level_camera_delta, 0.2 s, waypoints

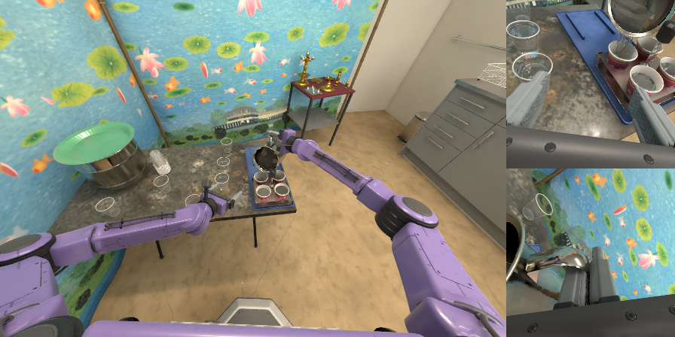R 79 460 642, -61 20 77, 10 -94 32, 8. L -102 567 404, 38 43 82, 91 0 -42, 94. Base. Head 2 47. Camera 718, 0 73 68, 100 0 0

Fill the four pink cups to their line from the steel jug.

R500497497502500499492 L500499499500500500500 B500500500
